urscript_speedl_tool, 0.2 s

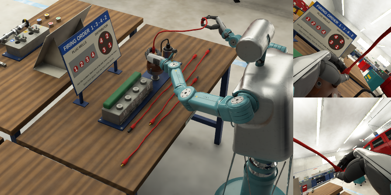R 317 1303 2309, -97 9 22, 13 -59 80, 11, tips 15 33 124, 24 60 126, 7 60 126. L 23 1355 2095, -1 11 99, 100 2 1, 11, tips 16 -34 124, 24 -60 125, 8 -60 126. Base. Camera 2339, -1 63 78, 100 1 0

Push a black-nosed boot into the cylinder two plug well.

speedl(in_tool([0.000, 0.000, 0.000, 0.00, 0.00, 0.00]), a=5) # right
rq_move(255) # right
set_thumb([0.000, 0.000, 0.000]) # right
set_index([0.000, 0.000, 0.000]) # right
set_middle([0.000, 0.000, 0.000]) # right
speedl(in_tool([-0.033, 0.000, 0.003, 0.00, 0.00, 0.00]), a=5) # left
rq_move(255) # left
set_thumb([0.000, 0.000, 0.000]) # left
set_index([0.000, 0.000, 0.000]) # left
set_middle([0.000, 0.000, 0.000]) # left
set_base([0.000, 0.000, 0.00])
